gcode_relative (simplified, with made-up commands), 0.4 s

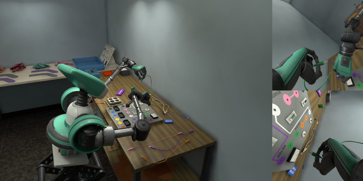R 630 138 948, 75 -25 -62, 32 95 1, 0, tips 18 35 107, 19 55 109, 6 45 63, -10 42 56, -22 42 51. L 601 207 1131, 34 -45 -83, -14 84 -52, 1, tips 18 -35 106, 21 -56 107, 6 -45 62, -10 -43 55, -22 -42 50. Base. Camera -35 -1048 1667, 38 83 -41, 91 -41 0

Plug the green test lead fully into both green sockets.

T1 G91 G1 X1.9 Y-1.2 Z-20.7 A0.3 B0.5 C-7.0 S0.0
T2 G91 G1 X7.1 Y27.4 Z-43.9 A11.1 B-9.2 C-7.4 S0.0
T2 M100 (thumb) -0.1 4.1 2.6
T2 M100 (index) -0.5 -3.6 2.3
